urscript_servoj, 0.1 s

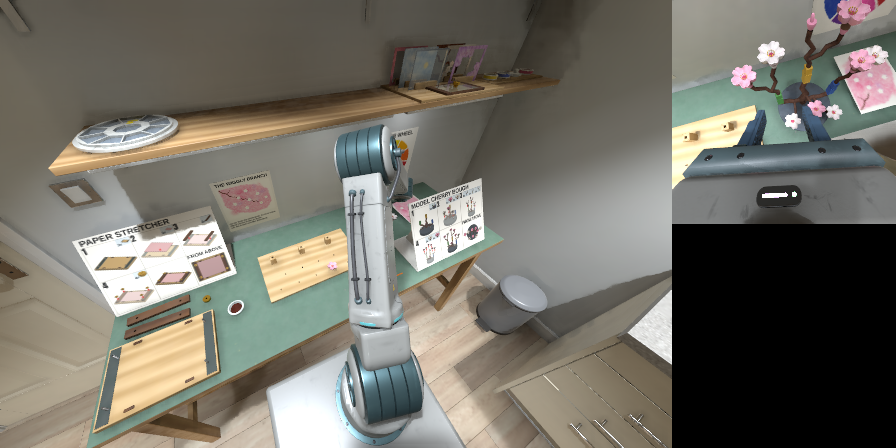R joints 13 38 -34 104 -86 -37 -104, 606 -333 242, 67 -10 -73, -15 -99 -1, 52. Torso joints 596. Camera -1 117 812, 66 -29 -69, -41 -91 0
servoj([0.2284, 0.6666, -0.5870, 1.8238, -1.4937, -0.6404, -1.8217])
rq_move(134)
set_torso([0.596])

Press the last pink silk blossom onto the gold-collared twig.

servoj([0.1761, 0.6472, -0.5730, 1.9920, -1.2957, -0.6498, -2.0775])
